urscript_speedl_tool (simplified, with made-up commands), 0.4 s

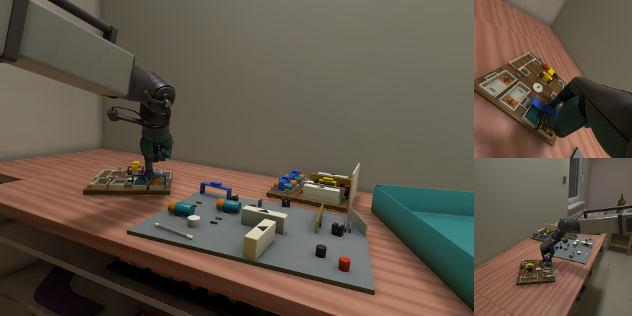R -212 189 754, 0 100 0, -20 0 98, 0, tips 16 33 122, 16 64 122, 7 33 70, -8 28 65, -17 31 56. Base. Camera 244, 1 18 98, 100 -6 0

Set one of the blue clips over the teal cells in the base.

speedl(in_tool([0.000, -0.002, -0.023, 0.00, 0.00, 0.00]), a=5)
rq_move(206)
set_thumb([-0.003, -0.033, 0.002])
set_index([-0.003, 0.019, 0.001])
set_middle([-0.002, 0.006, 0.035])
set_ring([-0.003, 0.002, 0.018])
set_little([-0.001, 0.002, 0.019])
set_base([0.000, 0.000, 0.000])
